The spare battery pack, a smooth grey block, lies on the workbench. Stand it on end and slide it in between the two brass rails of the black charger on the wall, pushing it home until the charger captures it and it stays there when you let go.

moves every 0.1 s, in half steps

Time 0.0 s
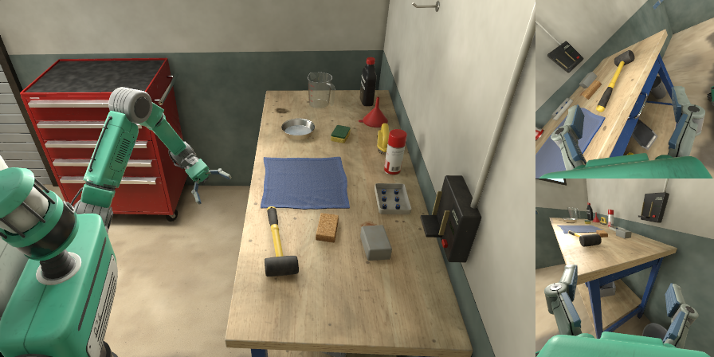C537 R470739375565512575574512434116e390714264 L443739551560521423422538450116e385655556

R498496499 L498496499
E494510
E480534
E460568
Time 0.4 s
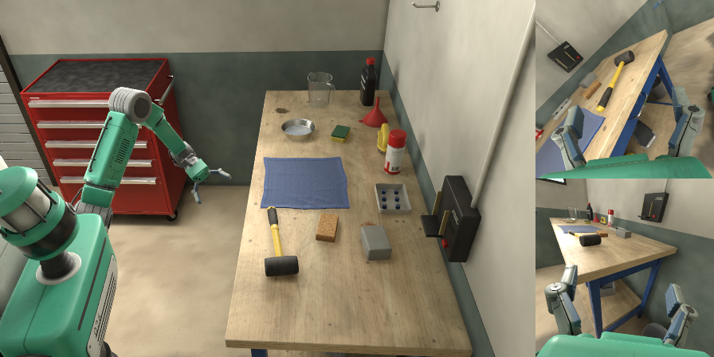C537 R470739375565512575574512434116e390714264 L443739551560521423422538450116e385655556

L497498501 E441599
E429619
E428621
E438605
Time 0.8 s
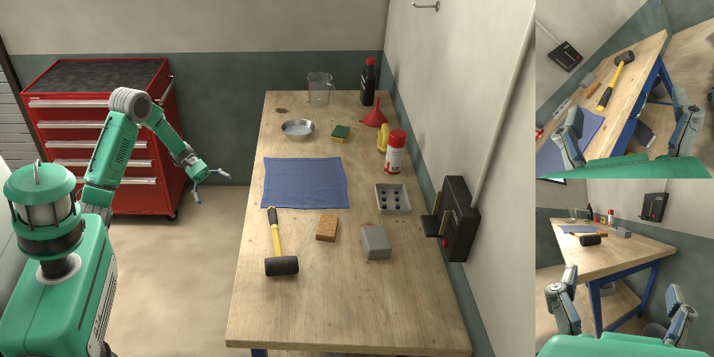C537 R470739375565513575574512434116e390714264 L443739551560521423422538450116e385655556

E457573
hold
hold
hold
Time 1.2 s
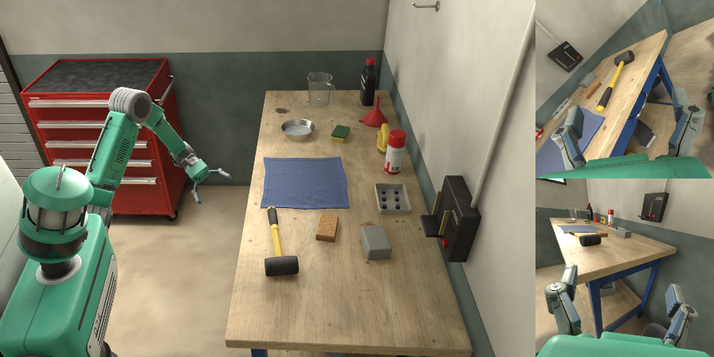C537 R470739375565513575574512434116e390714264 L443739551560521423422538450116e385655556

hold
hold
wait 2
B503500495
B510500482
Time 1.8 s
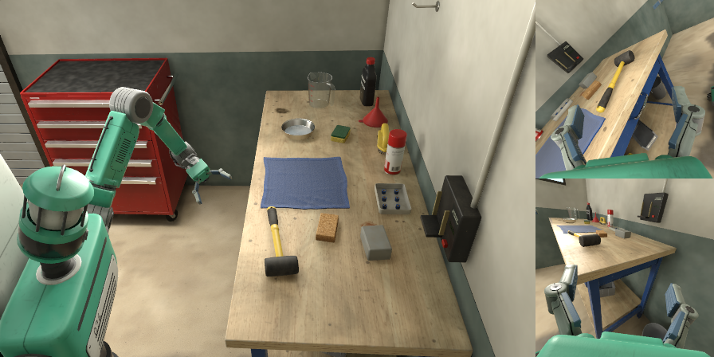C537 R470738373566512574573512433116e390714264 L444739550559521422422538450116e386655556

B519500466
R502500498 B527500451
B534499439
B537498432
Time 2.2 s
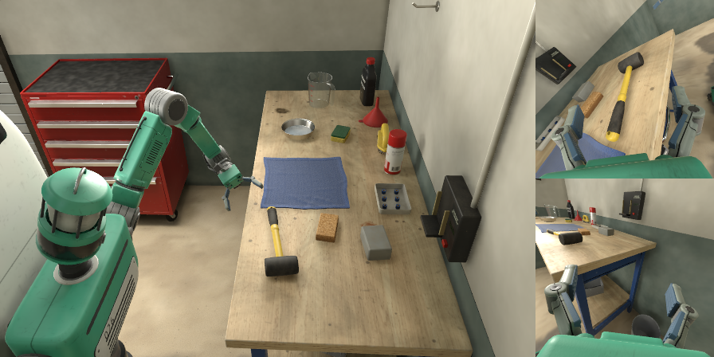C537 R473738358577513563562512422116e378714262 L475739536547521414415538463116e414655552

B538498432
B535499437
B529499446
B521499459
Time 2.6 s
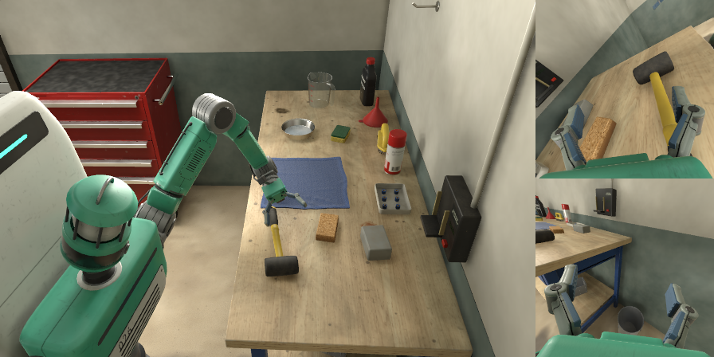C537 R474739338586513549548512413116e362714261 L507739514531521407410538479116e452655539

B512500476
hold
hold
hold
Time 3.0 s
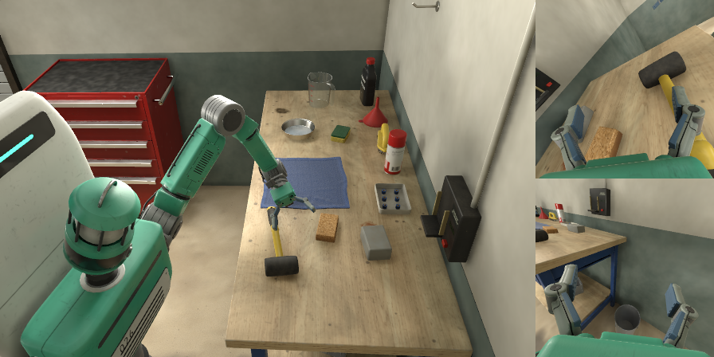C537 R473738335588512547545512412116e359714261 L511739510528521406410538481116e459655535

L500498500
hold
hold
hold
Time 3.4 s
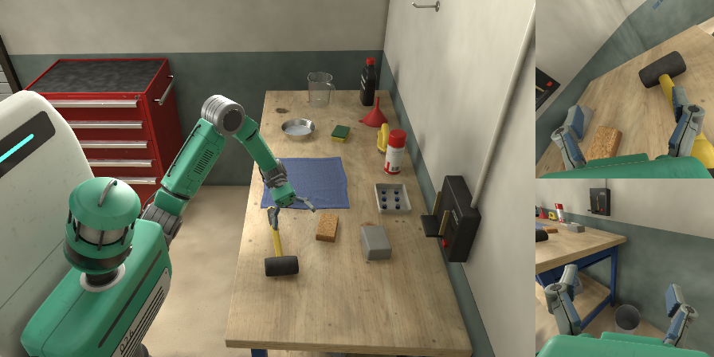C537 R473739335588512547545512412116e359714261 L511739510529521406410538481116e459655535

L528474507505502505500
L560452518510504512500
L590446526518506519500
L608454533520506523500e555518456
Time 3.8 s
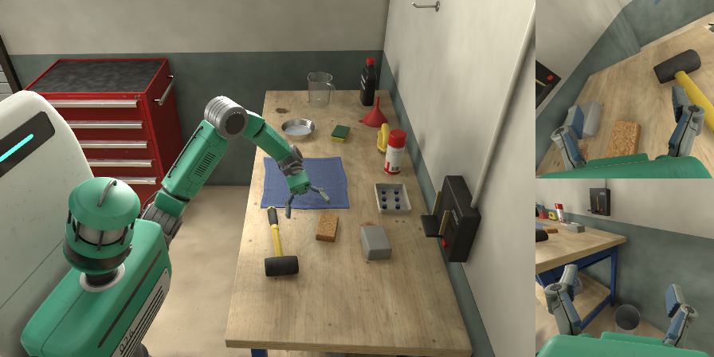C537 R473739335588512546545512412116e359714261 L525730514522532408405530487116e462654529

L619464540523506524500e571542463
L619476542525506524500e575562474
L608488537524504522500e573576487
L597498531522502518500e568586494
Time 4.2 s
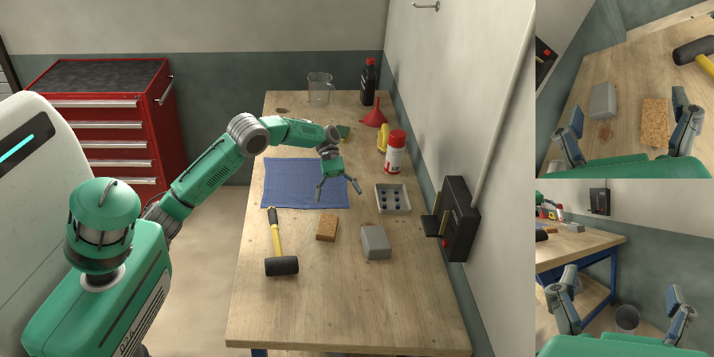C537 R474739335588513547545512412116e359714261 L550726522510551415401514496116e477665523

L585504521521500515500
L569512510519500513500
L553516501516498509500
L546518498516498507500
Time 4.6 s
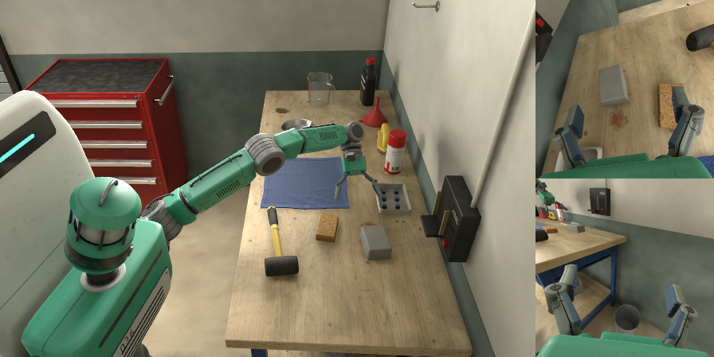C537 R474739335588513547545512412116e359714261 L565730524504563423400505498116e488683523

L542518495516500507500
L529526483512500508500
L515528473507498505500
L506514479
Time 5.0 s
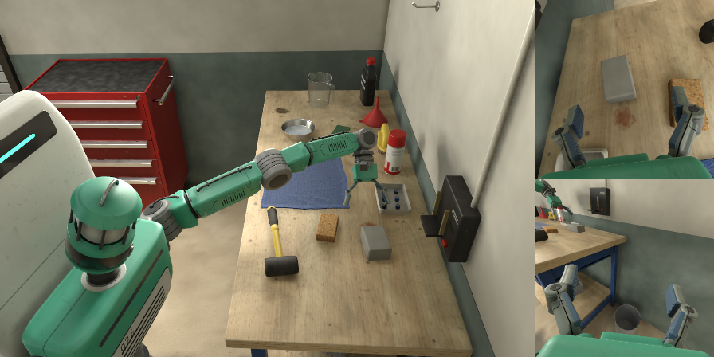C537 R474739336588513547545512412116e359714261 L571735521501569428400500498116e493697523

L498500490
hold
hold
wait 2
L494496499
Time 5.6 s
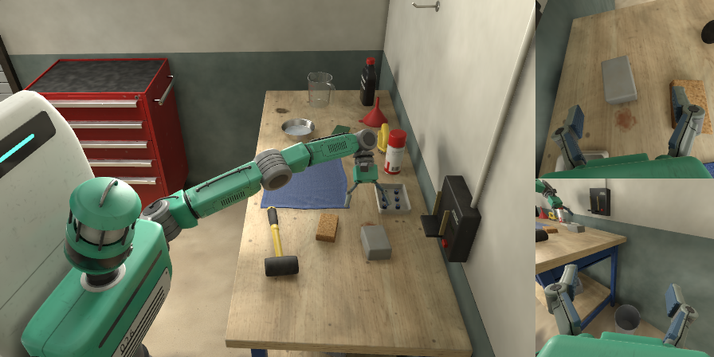C537 R473739335588512547545512412116e359714261 L571735520502569428400500498116e493696522

L491494497
hold
hold
hold
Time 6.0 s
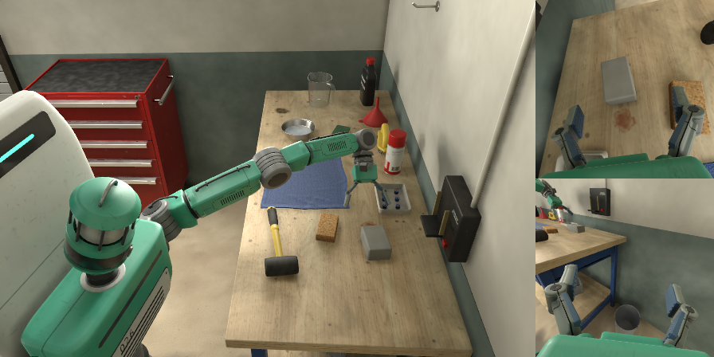C537 R473739335588512547545512412116e359714261 L570735520502569428400500498116e493694522

L502520487
L510542474502498500500
L513560461502496500500
L513564457500496500493
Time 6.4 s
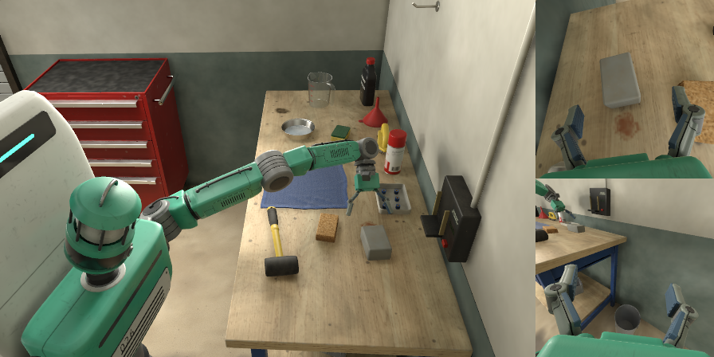C537 R474739335588513547545512412116e359714261 L573743515503570428400500496116e495695518

L507558462
L503546469500498500481
L500534476
L498524480500500500460
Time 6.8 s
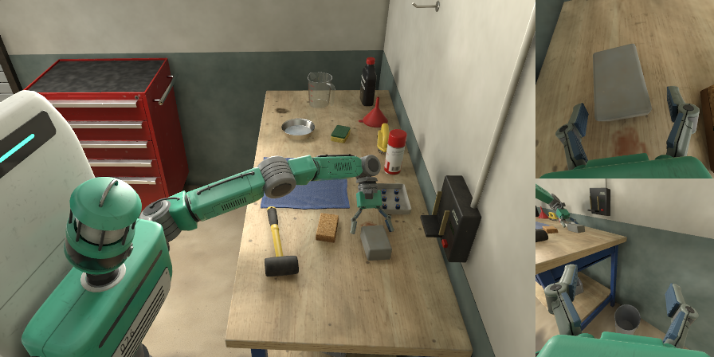C537 R474739335588513547545512412116e359714261 L574755508503569428400500495098e496698514

L498512488500500500460
L497504494500500500460
L495502497500500500490
L496502499500500500490
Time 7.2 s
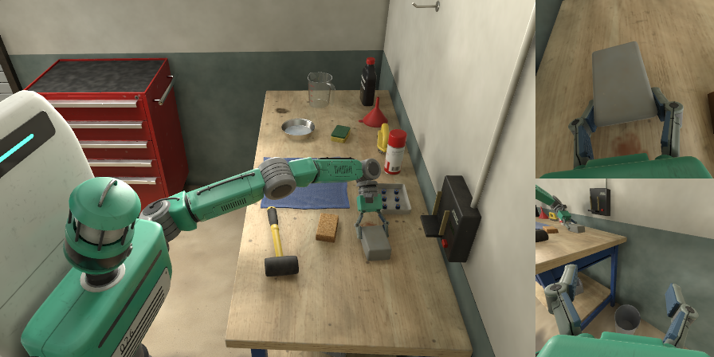C537 R473739335588512547545512412116e359714261 L575756507504569428400500495075e497698513

L496502499500500500490
hold
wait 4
L498484498514498501500e501482473
L496464499529498503500
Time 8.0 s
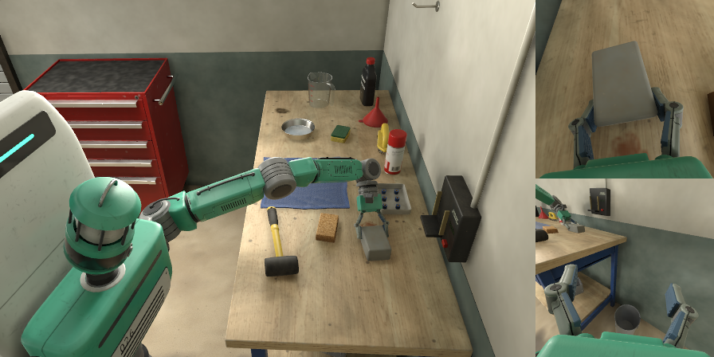C537 R473739335588513546545512412116e359714261 L575756507504571430400500495075e497696511

L497444496545496504500
L495436497549494503500
L495436497553494503500
L495442497554494505500
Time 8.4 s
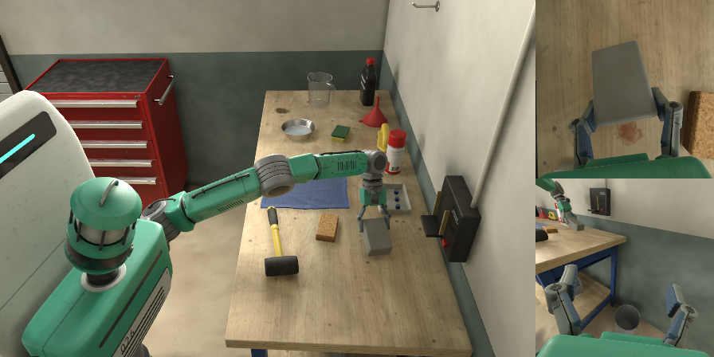C537 R474739335588513547545512412116e359714261 L575746507504592460400500491075e495683496

L497452496554494505500
L497458496554494505500
L497466496554494507500
L497472494554494509500
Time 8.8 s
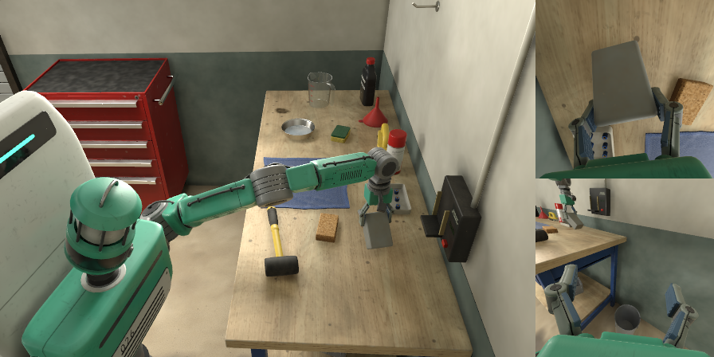C537 R474739335588512547545512412116e359714261 L575738507500600500401500486075e493681480

L497482494552494509500
L497486496552494509500
L496494499554494509500
L498502498552494509500
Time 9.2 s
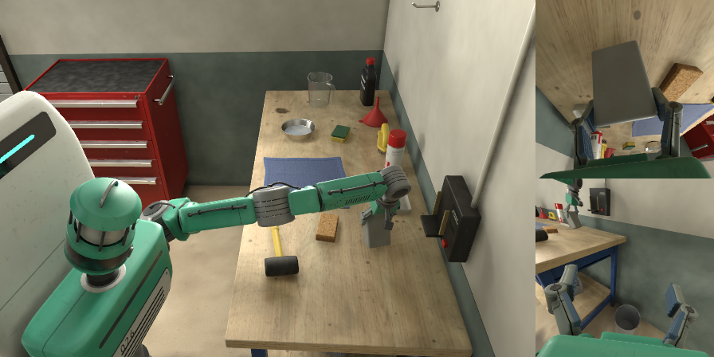C537 R474739335588513547545512412116e359714261 L575736506493592539402500482075e495689469

L496510499548494510500
L496514503544496508500
L494516503532498507500
L494516501519498505500
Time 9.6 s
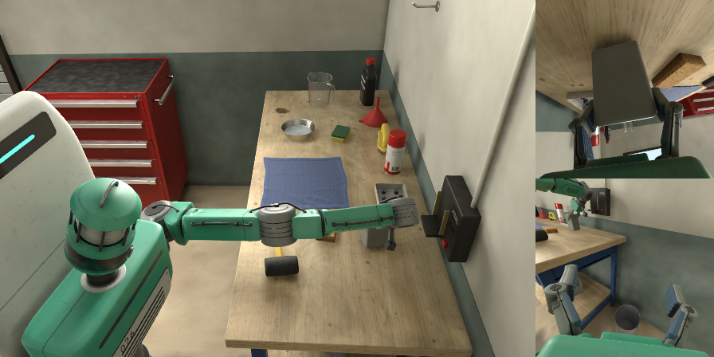C537 R474739335588513547545512412116e358714261 L575740505486575565402500479075e497701466

L494508503
hold
L495502505
hold
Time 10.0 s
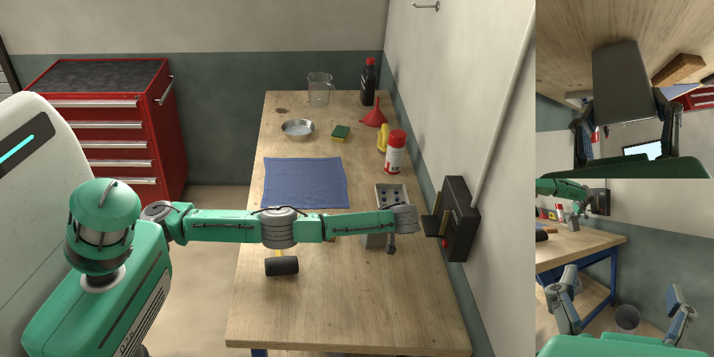C537 R473739335588512547545512412116e358714261 L575741505485572568402500478075e498704467

L496496503500500500500
hold
hold
hold
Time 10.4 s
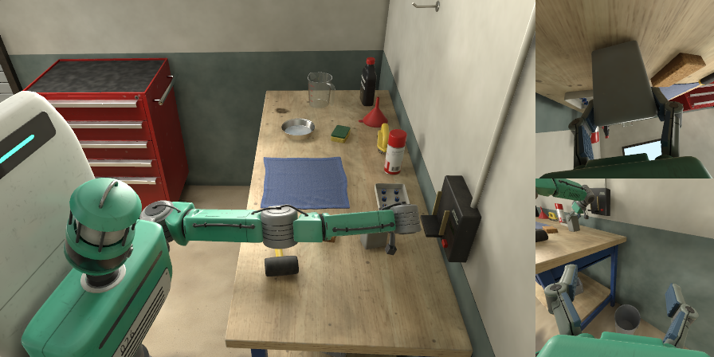C537 R474739335588512547545512412116e359714261 L575741505484572568402499478075e498704468

L494494501500500500500
hold
hold
hold
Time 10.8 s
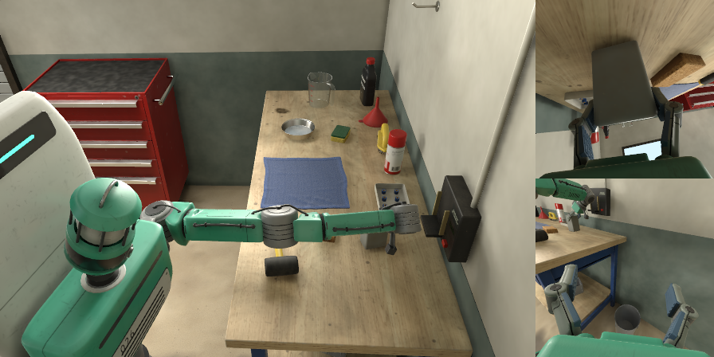C537 R474739335588512547545512412116e359714261 L575741505484572568403499478075e498705469

L494494501500500500518
L494498503
hold
hold
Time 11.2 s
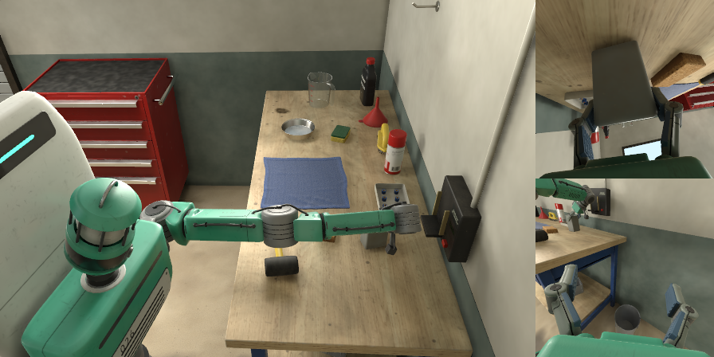C537 R473739335588512547545512412116e358714261 L575741505484572568403499478076e499705470

hold
hold
L494500503500500498515
L493498505489500494500
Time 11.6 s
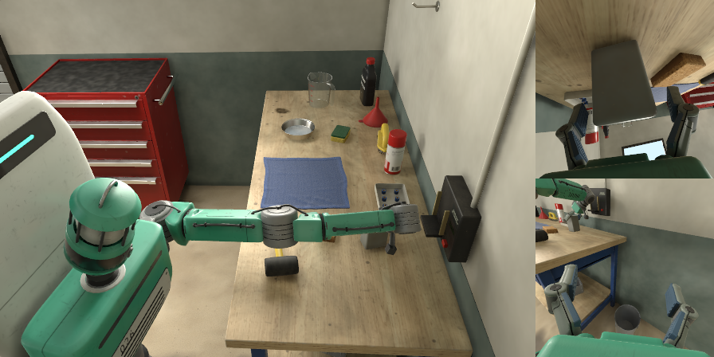C537 R473739335588512547545512412116e359714261 L575741505484572567403499478110e498705469

L493494507470500491500
L492490514451500488500
L493490518439500487500
L493492519434500483500
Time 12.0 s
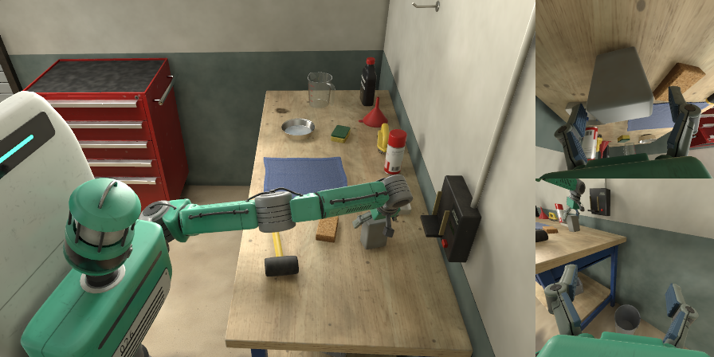C537 R473739335588512547545512412116e359714261 L574740508491593537403500477110e496692470

L494492521432500484500
L494494521430500484500
L494496521432500484500
L494498523432500484500
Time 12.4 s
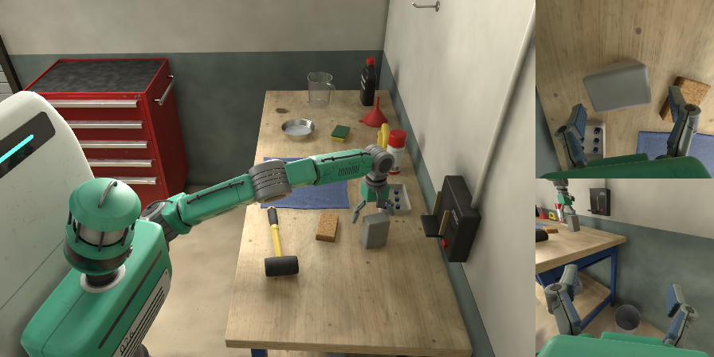C537 R473739335588512547545512412116e359714261 L573739511503599488403500478110e493679485

L492498524432500484500e496490600
L492500524434500485500
L494502521443500486500
L493504519453500488500
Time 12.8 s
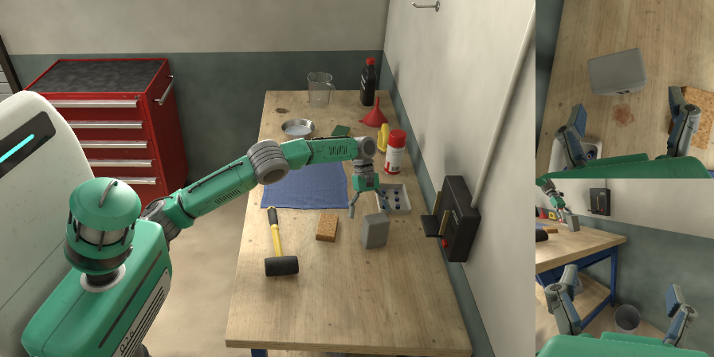C537 R473739335588512547545512412116e358714261 L572740516513583446403500477110e491677505

L495504515464500492500
L496500509477502496500
L496498503
hold
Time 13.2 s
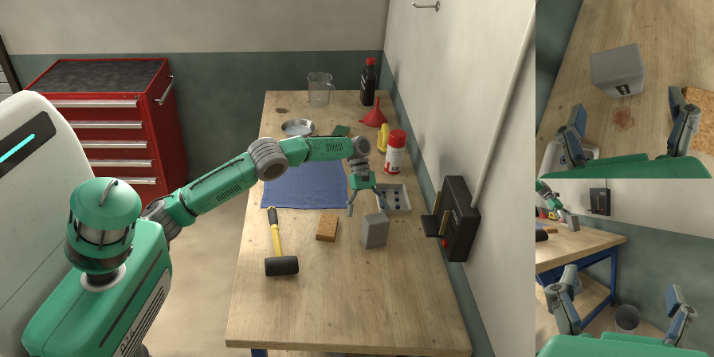C537 R474739335588513547545512412116e359714261 L572741518514574435402500478110e490681514

hold
L497498496498500498500
L499508492489500498500
L501518486479500496500
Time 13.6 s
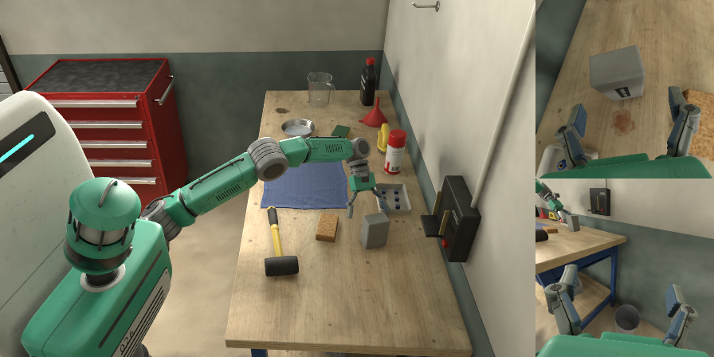C537 R473739335588512547545512412116e359714261 L572742516515571431402500478110e491681515

L502524479470500493500
L502522477464500492500
L502518477462500491500
L502514477462500491500
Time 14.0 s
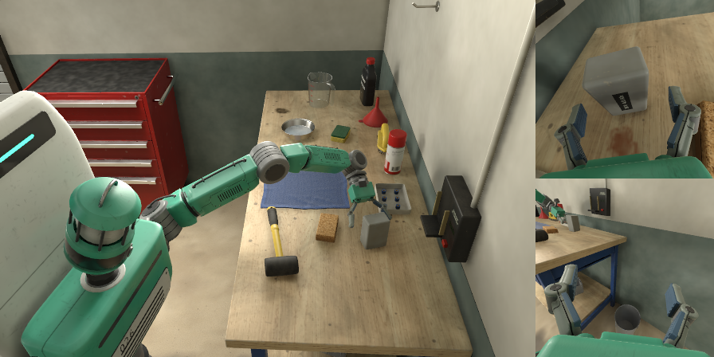C537 R473739335588513547545512412116e359714261 L573747512519550415402500478110e491689521

L502510475464500492500
L502508475468500493487
L502504477479500496500
L502502479489500498460
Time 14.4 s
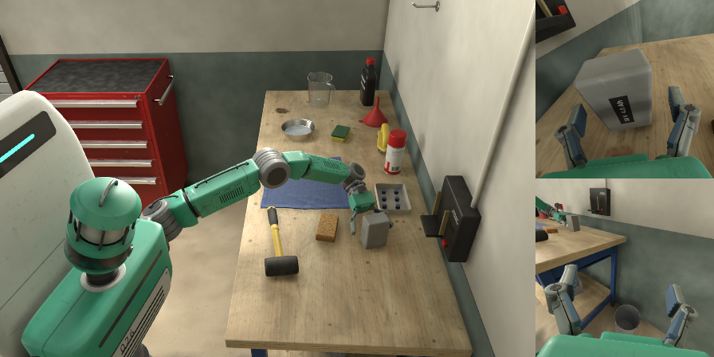C537 R474739335588513547545512412116e359714261 L574750507520531407402500479109e492697525

L501498486498500498460
L499498492500500498460
L495496497500500500460
L495496497500500500490
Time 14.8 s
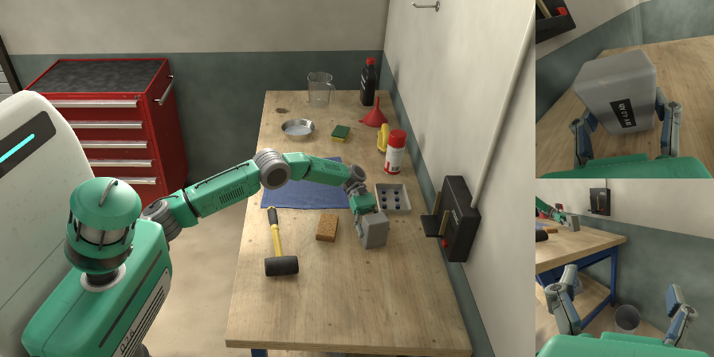C537 R474739335588513547545512412116e359714261 L575750505520531407402500479075e493697525

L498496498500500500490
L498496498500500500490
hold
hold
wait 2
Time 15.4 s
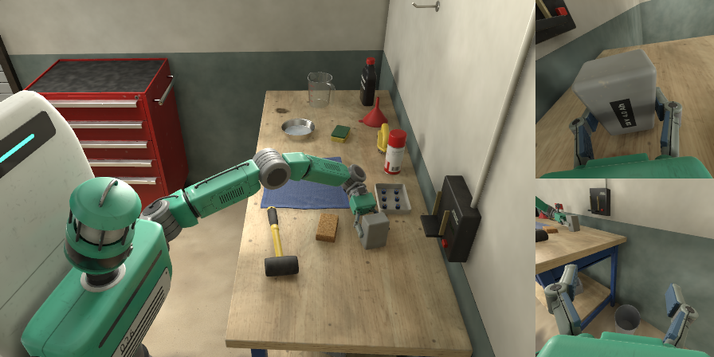C537 R473739335588513547545512412116e359714261 L575750505520531407402500478075e493697525

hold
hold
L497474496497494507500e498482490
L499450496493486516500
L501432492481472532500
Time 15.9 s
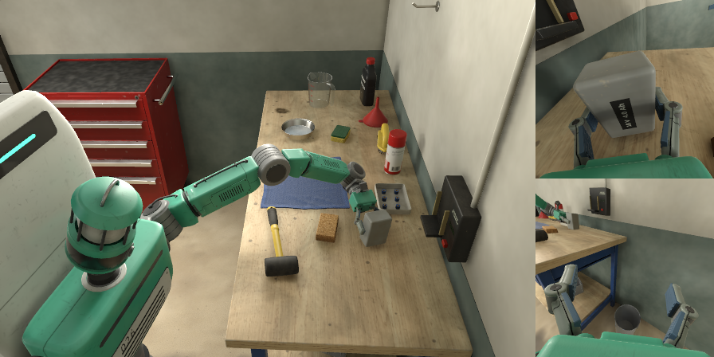C537 R474739335588513547545512412116e359714261 L575744505525529407405491472077e492693524

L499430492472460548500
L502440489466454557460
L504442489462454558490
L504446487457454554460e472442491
